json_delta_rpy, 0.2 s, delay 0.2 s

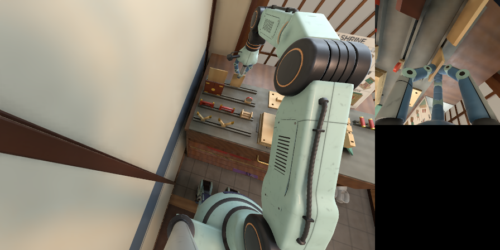R 622 128 111, 0 0 -100, 100 -1 0, 1, tips 0 -12 146, 6 5 145, -5 5 146. Base. Camera 30 228 641, 40 12 -91, 30 -95 0

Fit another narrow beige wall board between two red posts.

{"arm": {"position": {"x": -5.6, "y": -8.6, "z": 15.9}, "rotation": {"roll": 0.3, "pitch": -0.1, "yaw": -2.2}, "grip": 0.04, "middle": {"middle_x": -0.2, "middle_y": -0.9, "middle_z": 1.1}}}
